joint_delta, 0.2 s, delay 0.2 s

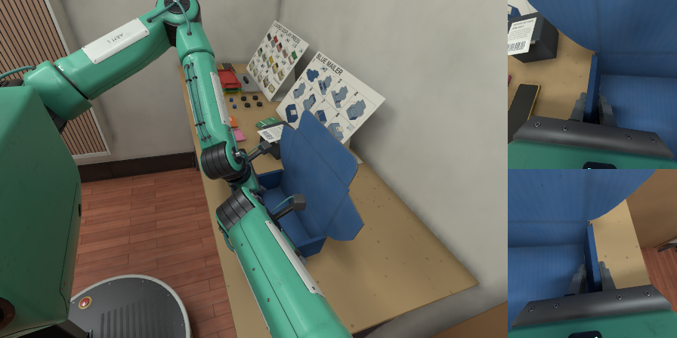R joints 95 32 -105 123 -131 94 -91, 565 -133 54, 62 -23 -75, -1 -96 28, 26. L joints 114 19 -125 120 60 -76 101, 568 99 55, 61 20 -76, -2 -96 -27, 24. Torso joints 529. Base. Camera 331 -337 573, 32 66 -68, 93 -36 8

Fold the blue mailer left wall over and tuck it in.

R501495499498502506499497 L501492500495508493496496 B496560457
